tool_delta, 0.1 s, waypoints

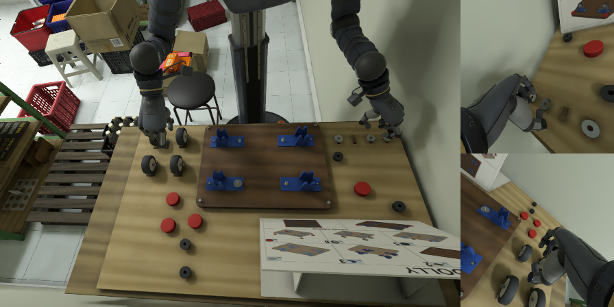R -239 554 391, 0 100 -1, -5 -1 -100, 22, tips 16 21 106, 17 73 108, 6 43 74, -10 40 66, -21 39 60. L 391 647 429, 0 100 0, -75 0 66, 23, tips 16 -21 106, 17 -73 108, 6 -44 74, -10 -40 66, -22 -39 60. Camera 1548, -9 86 50, 99 11 0

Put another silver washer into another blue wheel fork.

R500500500500500499501t500500500i500500500m500500500r500500500l500500500 L501500521500500500499t500500500i499501500m500500500r500500499l500500499
